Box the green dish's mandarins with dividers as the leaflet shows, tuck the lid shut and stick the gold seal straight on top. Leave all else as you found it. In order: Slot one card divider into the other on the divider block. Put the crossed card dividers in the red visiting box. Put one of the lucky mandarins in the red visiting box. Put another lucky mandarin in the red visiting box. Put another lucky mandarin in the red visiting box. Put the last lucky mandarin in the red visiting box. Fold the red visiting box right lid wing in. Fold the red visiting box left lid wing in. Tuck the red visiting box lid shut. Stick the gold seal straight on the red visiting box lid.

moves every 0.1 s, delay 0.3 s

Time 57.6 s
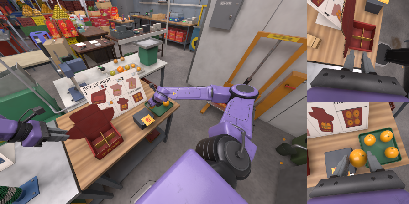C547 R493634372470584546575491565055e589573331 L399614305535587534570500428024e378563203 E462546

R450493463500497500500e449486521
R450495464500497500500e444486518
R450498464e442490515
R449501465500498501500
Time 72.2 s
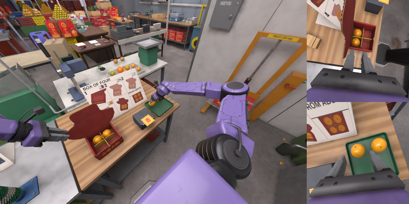C547 R502648397469587539578500562072e587575332 L399614305535587534570500428024e378563203 E462546

R487535515e475507516
R488530514e476507511
R493520508
hold
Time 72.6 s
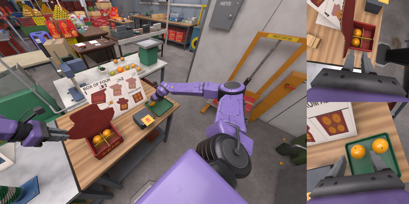C546 R500654400469587539578500562072e581576336 L399614305535587534570500428024e378563203 E462546

R500501500
R500499500500500500497
hold
R500500500500500500497
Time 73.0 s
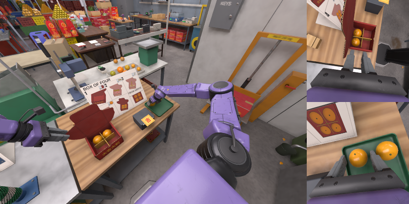C547 R498661402469587539578500562072e578578338 L399615305535587534570500428024e378563203 E462546

R500500500
R500500500500500500497
hold
R500500500500500500497
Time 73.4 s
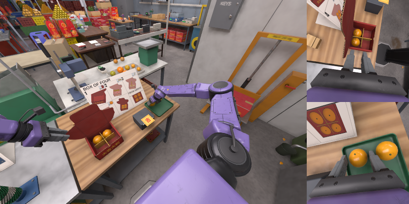C547 R498661402469587539578500562066e578578337 L399615305535587534570500428024e378563203 E462546

hold
R500500500500500500497
hold
R500500499500500500497
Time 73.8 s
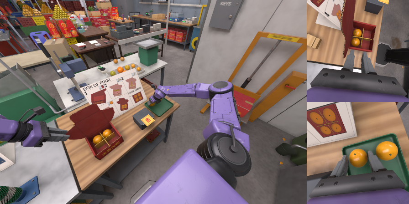C547 R498661403469587539578500562060e577578338 L399614305535587534570500428024e378563203 E462546

hold
R500500500500500500497
hold
R500499500500500500497
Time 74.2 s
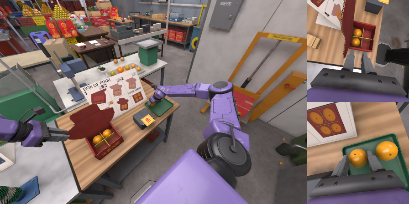C547 R498661402469587539578500562056e577578338 L399614305535587534570500428024e378563203 E462546

hold
R500499500500500500497
hold
R500498500
R500489499
R498477498501500500497
R489464490504501500500
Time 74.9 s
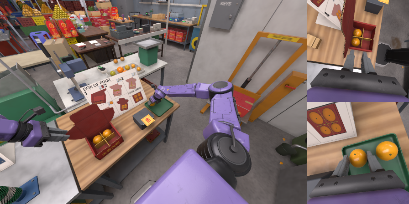C547 R498661403469587539578500562054e577578338 L399614305535587534570500428024e378563203 E462546

R478456480506502499500
R468455470508502499500
R463458465508502498500
R461466460507502499500
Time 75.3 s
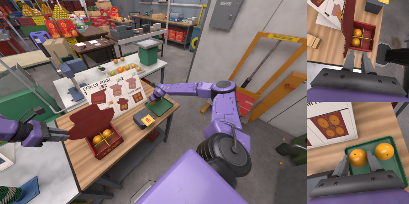C547 R495652400469586541579499562054e580575336 L399614305535587534570500428024e378563203 E462546

R460471457506501499500
R460478454504501499500
R459482452503500499500
R459487450502500499500
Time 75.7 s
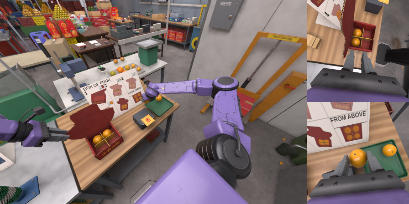C547 R482638388472582550580491559054e575570338 L399615305535587534570500428024e378563203 E462546

R459490449502499499500e458490509
R460494449
R460498448500498500500
R460500448498498500500
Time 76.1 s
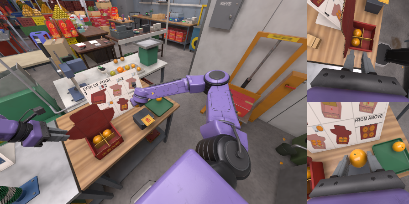C547 R469632372473580553580488559054e565566341 L399614305535587534570500428024e378563203 E462546

R460503447497497500500
R460505446496497500500
R461508445496497500500
R462508445495496501500
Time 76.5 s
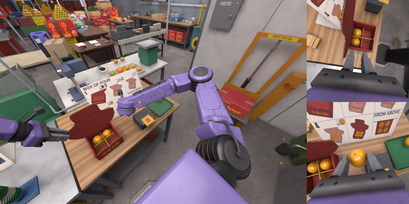C547 R453630351472580553579488560054e543562343 L399614305535587534570500428024e378563203 E462546

R462510445494495501500
R463512446492495501500
R464516447492495501500
R470526455493495501500
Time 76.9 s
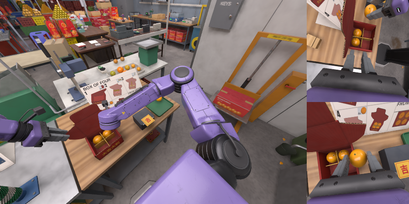C547 R438633331470583547576491564054e525564340 L399615305535587534570500428024e379563203 E462546

R477537465494496501500
R488545481
R495545493498499501505
R500532500
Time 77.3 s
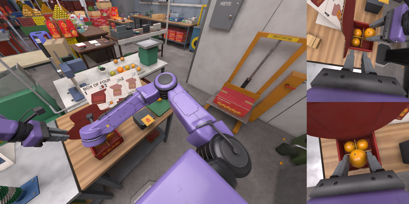C546 R426641312467587537573498569054e511571335 L399615305535587534570500428024e379563203 E462546

hold
hold
hold
hold
